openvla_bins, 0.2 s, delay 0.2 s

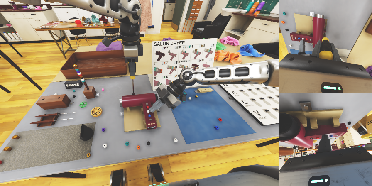R 63 78 448, -65 68 34, 38 68 -63, 0. L -32 -102 430, 0 68 73, -6 -73 68, 29. Base. Head -8 47. Camera 455, 0 -68 -73

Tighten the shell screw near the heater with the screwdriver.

128 128 128 128 128 128 0 128 129 127 127 188 194 45 128 128 128 128 128
